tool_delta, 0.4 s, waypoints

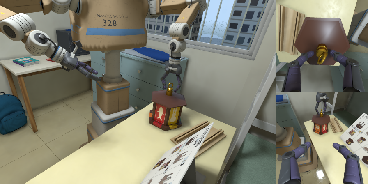R -162 260 642, 76 57 31, 38 0 -92, 62, tips 0 -40 146, 0 39 147. L 211 375 811, 1 100 0, -84 1 54, 44, tips 0 30 146, 0 -30 147. Base. Camera 597, 3 45 89, 100 -7 0

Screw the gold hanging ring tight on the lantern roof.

R500500500500500500501t500500500i500501500 L500500500500500404499i500500500 B500500500
